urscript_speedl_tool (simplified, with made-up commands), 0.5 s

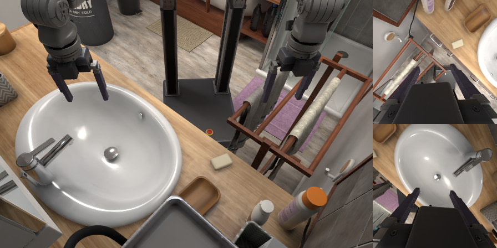R -249 493 433, 0 100 0, -100 0 -6, 80. L 255 492 438, 1 100 -7, -99 0 -12, 80. Camera 747, 1 82 58, 100 -1 0

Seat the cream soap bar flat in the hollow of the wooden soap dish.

right: speedl(in_tool([0.001, 0.000, 0.000, 0.00, 0.00, 0.00]), a=5)
right: rq_move(0)
left: speedl(in_tool([0.066, 0.200, -0.025, 0.10, 0.55, -0.40]), a=5)
left: rq_move(0)
